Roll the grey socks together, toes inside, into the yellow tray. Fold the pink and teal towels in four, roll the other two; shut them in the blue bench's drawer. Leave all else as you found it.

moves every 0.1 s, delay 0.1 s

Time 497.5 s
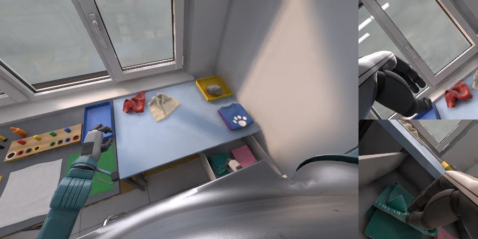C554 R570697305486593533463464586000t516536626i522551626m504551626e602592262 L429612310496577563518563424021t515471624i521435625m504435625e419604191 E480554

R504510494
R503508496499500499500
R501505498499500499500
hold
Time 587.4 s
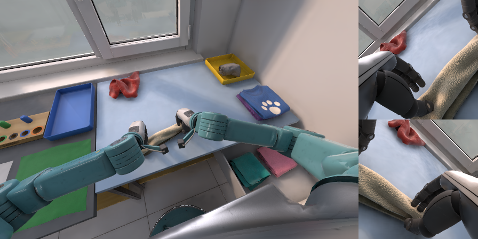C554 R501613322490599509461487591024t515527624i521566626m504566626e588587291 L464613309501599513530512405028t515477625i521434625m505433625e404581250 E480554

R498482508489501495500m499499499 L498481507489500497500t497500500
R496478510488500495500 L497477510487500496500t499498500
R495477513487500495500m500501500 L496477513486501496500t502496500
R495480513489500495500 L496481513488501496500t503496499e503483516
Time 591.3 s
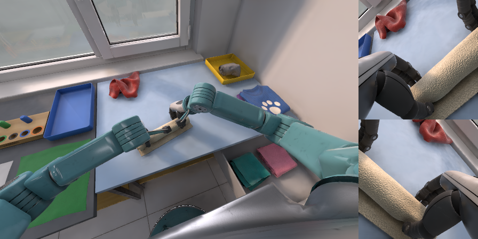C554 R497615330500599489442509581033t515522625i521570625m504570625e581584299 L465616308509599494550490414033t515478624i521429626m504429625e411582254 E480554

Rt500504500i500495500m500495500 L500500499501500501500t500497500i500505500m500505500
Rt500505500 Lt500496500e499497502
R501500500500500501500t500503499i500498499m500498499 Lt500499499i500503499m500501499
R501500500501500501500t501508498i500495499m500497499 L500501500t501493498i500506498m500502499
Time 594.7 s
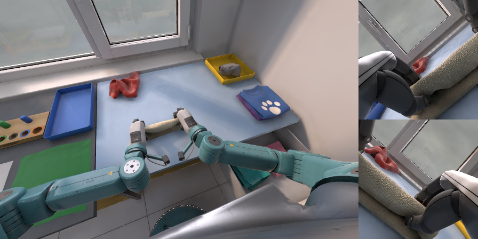C554 R497614331471578555469438572013t516532625i522560626m504560625e592595275 L461614318487580558524559423011t516466623i521441625m504439625e404584246 E480554

R502501494513500506500 L503500492515500505500
R502500495510500505500 L502501494512500504500
R501500497507500503500 L501501496507500502500t500494499
L500500499503500501500
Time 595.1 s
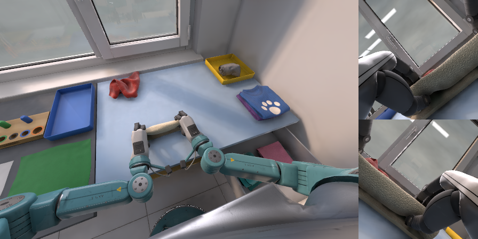C554 R498614329465565567475424560013t516532625i522560626m504560625e593597268 L462614316482565574519576438011t516466623i521440625m504439625e406587244 E480554

L500500500
R500500500
hold
R500500500499500499500 L500500500499500499500t500495499
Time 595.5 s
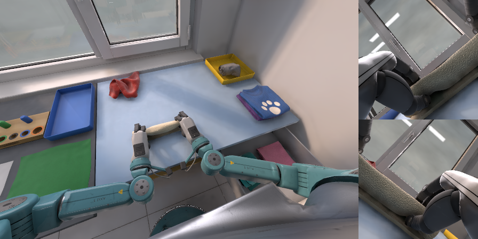C554 R498614329464562569476422557013t516532625i522560626m504560625e593597267 L462614316481563575519578440011t516466623i521440625m504439625e406588244 E480554

R501499499494500497500t499496500i500505500m500505500 L500499499494500498500t499502500i500498500m500496500
R502497498488500495500t499485500i500516500m500515500 L500498497488500496500t499515501i500485501m500485501
R503496497485500494500t500479500i499521500m500519500 L500497496485500495500t499523501i500479500m500483501
R502497496484500494500t500479500i499518500m501515500e500495515 L501496495484500495500t500521500i500479499m500484500e495493505
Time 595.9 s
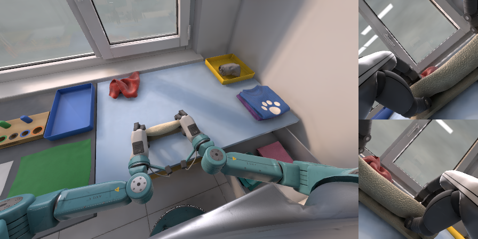C554 R499613328467572562472430566029t515526625i522570626m504569626e594596268 L462614314484572568522569431028t515473624i521432626m504429626e405587244 E480554

R502498494484500493500t500482499m500512500e498495517 L502497495484500496500t500519500i500488500m500490500e496493507
R502499494485500493500t500483499m500507500 L502498494484500496500t499517500i500495500e498495506
R502499493486500494500t500485499 L503499493485501496500t499515500m500497500e499496504
R503499494488500494500t499488499 L503499493487501496500t499513500
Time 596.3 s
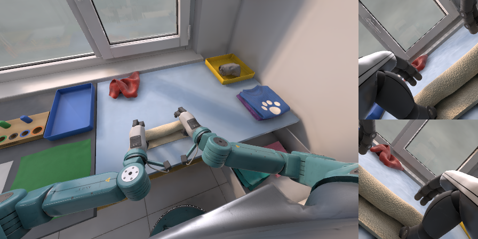C554 R500612325475586544466449579059t516510624i521584626m504584626e593594275 L463612311490586550526550418059t516490624i521416626m504417626e404584246 E480554

R503499494490500495500 L502499494489500497500t499509499
R502499494491500496500 L502499494490499497500t499505499
R502498495491500496500t499499500 L502498494491500497500t499501500
R502497494491500496500t499504501 L502498494492500497500t500496500
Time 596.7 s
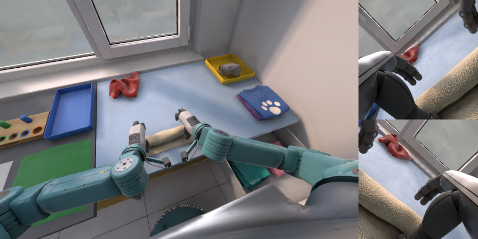C554 R501612322481593531463464586069t515501623i521584626m504584626e591594278 L464612308494594535528535411069t515499624i521416626m504415626e404584247 E480554

R502497494492500497500t500507501 L502497495492500498500t500493501
R502497495493500497500t500507501 L502497495493500498500t500493501
R502497496495500497500 L502497495494500498500
R501496496496500498500 L501497496495500499500
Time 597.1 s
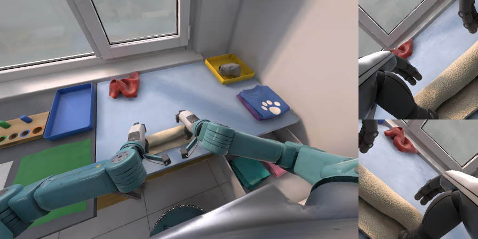C554 R502611319485597520462476589062t515507624i521584626m504584626e589593281 L465611305498597525529524407062t515492625i521416626m504415626e404583248 E480554

R501498497497500499500 L501498497t500499500
R501499499t500501500
hold
hold
hold
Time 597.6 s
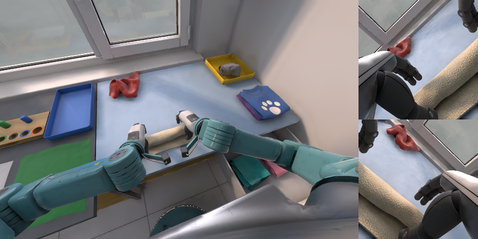C554 R503610318487598517461479590060t515509624i521584626m504584626e588593282 L465611304498598521529521407060t515491625i521416626m504415626e405583248 E480554

R499495501498500499500 L499495501497500499500e499495505
R499489503495500498500 L499489503494500498500e499492509
R498483505491500496500 L498482505491500497500e501490512
R498480507489500495500 L498479507489500496500e503488513
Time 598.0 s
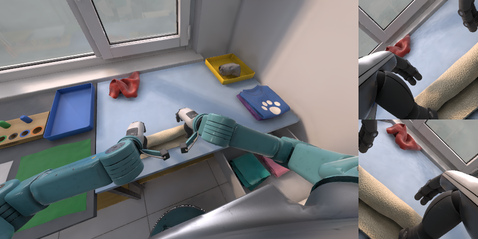C554 R503607319489599512461484591060t515509624i521584626m504584626e586593284 L465608305500599516529515406060t515491625i521416626m504415626e405581250 E480554

R495480512487500494500 L496480512487500496500
R494483516487500494500 L494484516486500496500
R494488516489500495500 L494488516488500497500
R495491512492500497500 L495491512492500498500
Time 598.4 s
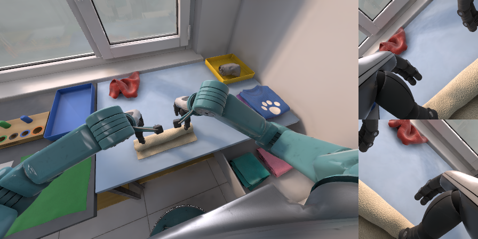C554 R501600323497600494461504592060t515509624i521584626m504584626e575590295 L464600309506600497530495405060t515491625i521416626m504415626e406576256 E480554

R497495506 L498495506496500498500
hold
R500500500500500500500 L500500500500500500500
hold
hold
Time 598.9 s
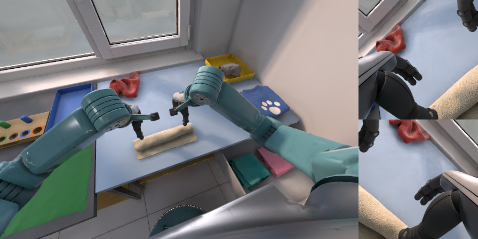C554 R500598325499599489461510591060t515509624i521584626m504584626e570588299 L463598311508599491529489405060t515491625i521416626m504415626e407574258 E480554

R500505500497500498500e501496504 L501504500497500499500
R500510499493499497500e501494507 L501509499493499498500
R499515498488499495500e499492508 L501516497488499496500
R499519497485499494500e498491509 L502520496485499495500e502500501
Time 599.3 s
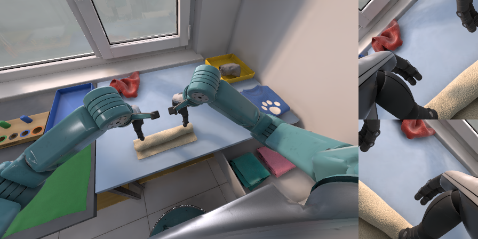C554 R500601325502598482460518590060t515509624i521584626m504584626e571586300 L463601311510598484530482406060t515491625i521416626m504415626e407575258 E480554

R499522496486499494500e499491508 L503523495485499495500e499496502
R501524496488499495500e502493506 L502524495487498496500e500500501
R501520497492499496500e503496503 L501520496492499497500
R501515497496500498500e504497501 L501515497496500498500
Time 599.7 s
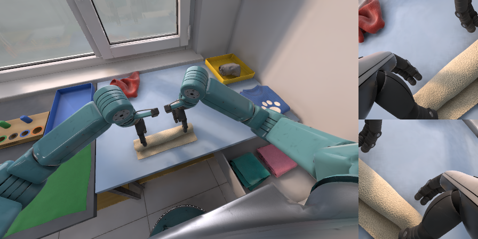C554 R500610322511592463462538584060t515509624i521584626m504584626e571583303 L464610308517592465530462413060t515491625i521416626m504415626e408575259 E480554

R501508498 L500509498
R501503500499500500500 L500504499499500500500
R500501500 L500500500
hold
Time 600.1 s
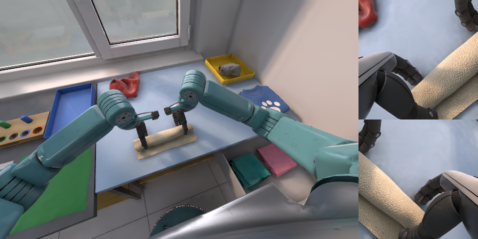C554 R501613322512591461462541583060t515509624i521584626m504584626e571582304 L464613307518591463529459414060t515491625i521416626m504415626e408576258 E480554

hold
hold
Rt500503500i500498500m500497500 L500501500t500499500i500502500m500503500
R500501500t500508500i500493500m500491500 Lt500493500i500508500m500509500
Rt500512500i500489500m500488500 L500502500t500489500i500512500m500512500
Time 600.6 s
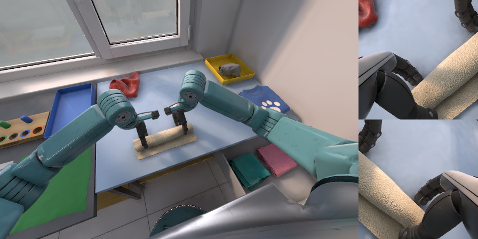C554 R500613322512591461462541583057t515510624i521583626m504583626e571582303 L464613307518591463529459413059t515490625i521417626m504417626e408576258 E480554

R500502500t500511500i500489500m500488500 Lt500490500i500512500m500512500
Rt500510500i500494500m500494500 L500501500t500490500i500505500m500506500
R500501500t500503500i500493500m500495500 L500501500t500497500i500506500m500506500
R500501500t500503500 L500502500t500496500
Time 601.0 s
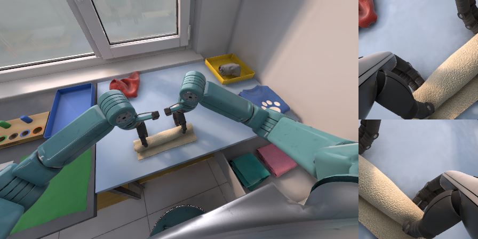C554 R500614322512591461462541583033t515523625i521572626m504570626e571583303 L464614307518591463529459414034t515478625i521429626m504429626e408576258 E480554

R500502500i500497499 Lt500498499i500502499m500501499
Rt501507499i500495499m500497499 L500501500t500493498i500504499m500502499
R500501500t501509498i500495499m500496499 L500501500t501490498i500505499m500503499
R500501500 L500502500
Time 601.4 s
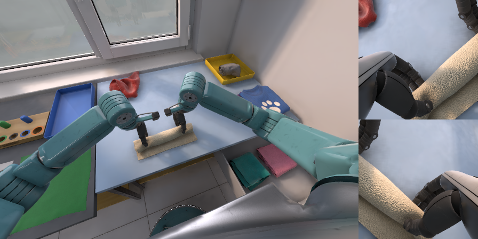C554 R500614322512591461462541583024t515527624i521565625m504567625e572583303 L465614307518591463529459414026t515474624i521433625m504433625e408577257 E480554

R500502500t500503500
Rt500499500 Lt500498500i500502500m500502500
Lt499500500i500501500
Rt500499500m500499500 Lt500501500
Rt500499500i501500500
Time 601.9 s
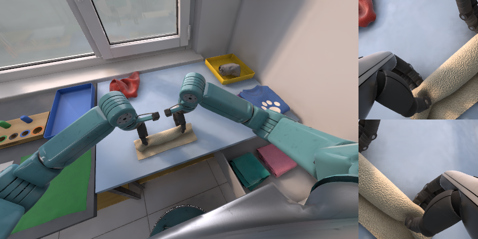C554 R500615322512591461462541583019t516530623i521563625m504564625e572583303 L465615307518591463529459414018t515469623i521436625m504436625e409577257 E480554

Ri500501500 Lt500501500i500499500
R500500500502500501500t500499501 L500501500502500501500t500502501
R500500500505500502500 L500501500505500502500m500500501
R500500500508500504500 L500500500509500503500
R501500499512500506500 L500500499513500504500
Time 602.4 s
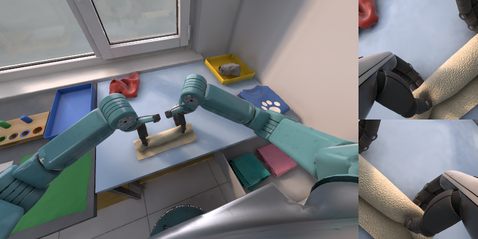C554 R500615322510593465461536585021t515528624i521564625m504564625e573583302 L464615308516593467530464412021t515472624i521435625m504436625e408577257 E480554

R501501499515501506500 L500501499515500505500
R500501499515501507500 L500501499515500505500
R500501499515500507500 L500501500516500505500
R501501499515500507500 L500501499516501505500
